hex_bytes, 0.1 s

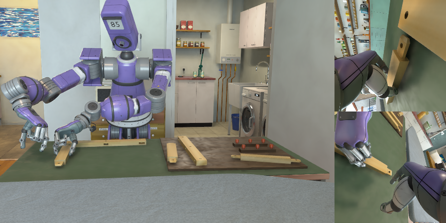R -475 316 1072, -14 96 -26, 98 9 -20, 38, tips 15 10 124, 15 83 125, 6 43 74, -10 40 66. L -398 368 1163, 11 67 -74, 99 1 16, 20, tips 14 -21 124, 15 -67 125, 7 -45 63, -10 -43 55. Base. Camera 1243, 0 17 99, 100 -1 0

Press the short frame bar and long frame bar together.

7F781D7FE80B8048059A18008008008008008008008008008008008007FF7FA7FC800800800F37800800800800800800800800800800800800800800800
